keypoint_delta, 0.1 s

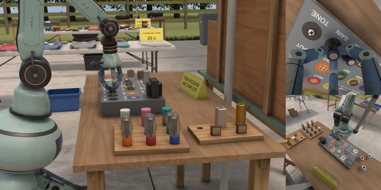R -135 355 1473, 2 100 5, -26 -5 96, 21, tips 0 -19 145, 17 9 145, -15 9 145. Base. Camera 459, 0 26 97, 100 2 0

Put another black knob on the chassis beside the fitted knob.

R499502499498499517506500488t500509496i488494494m513494493 B500500500
